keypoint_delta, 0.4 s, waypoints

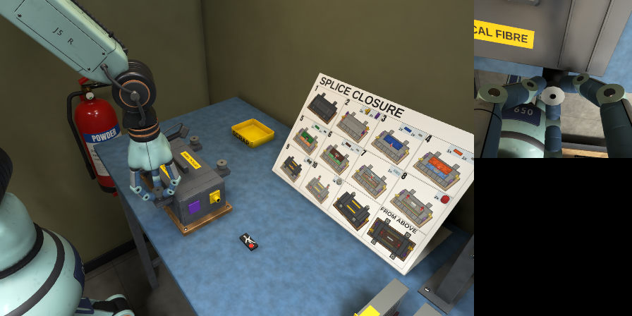R -188 471 512, 0 100 0, 27 0 -96, 19, tips 0 -17 147, 15 8 146, -16 9 146. Base. Camera 581, -1 60 80, 100 2 0

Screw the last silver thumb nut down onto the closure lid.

R500500500525500482474500516t500514493i481493490m516489491 B500500500
